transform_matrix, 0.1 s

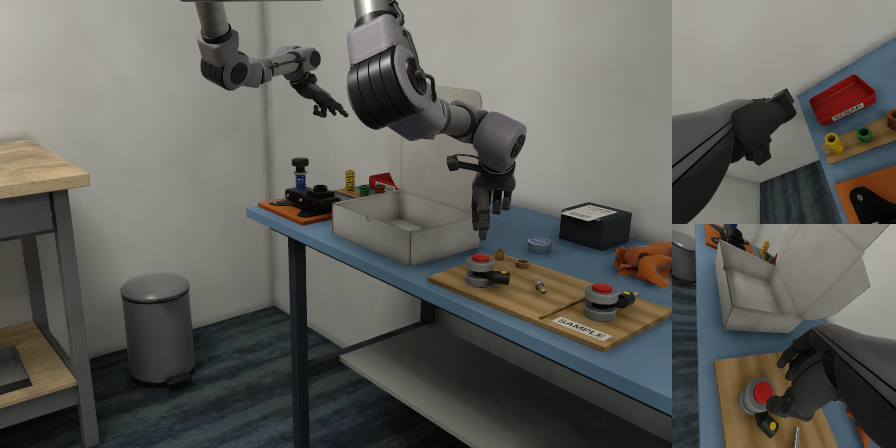R 275 -327 928, 0 -1 -100, 81 59 -1, 35, tips 15 20 125, 23 76 127, 5 63 121, -11 40 66, -27 37 59. L 592 425 1007, 0 0 -100, -100 0 0, 0, tips 55 -91 68, 30 -143 97, 5 -40 64, -20 -145 97, -44 -122 85. Base. Camera -855 -1005 1342, 69 66 -30, 69 -73 -1
right matrix: -0.589 0.808 -0.004 0.275 0.808 0.589 -0.006 -0.327 -0.003 -0.007 -1.000 0.928; gripper: 0.035; thumb: 0.015 0.020 0.125; index: 0.023 0.076 0.127; middle: 0.005 0.063 0.121; ring: -0.011 0.040 0.066; little: -0.027 0.037 0.059
left matrix: 0.000 -1.000 0.000 0.592 -1.000 0.000 0.000 0.425 0.000 0.000 -1.000 1.007; gripper: 0.000; thumb: 0.055 -0.091 0.068; index: 0.030 -0.143 0.097; middle: 0.005 -0.040 0.064; ring: -0.020 -0.145 0.097; little: -0.044 -0.122 0.085
base: 0.000 0.000 0.000

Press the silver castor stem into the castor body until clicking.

right gripper: 0.065; thumb: 0.016 -0.011 0.123; index: 0.026 0.104 0.124; middle: 0.005 0.043 0.080; ring: -0.012 0.040 0.066
left matrix: 0.000 -1.000 0.000 0.593 -1.000 0.000 0.000 0.424 0.000 0.000 -1.000 1.006; index: 0.030 -0.143 0.096; middle: 0.005 -0.041 0.064
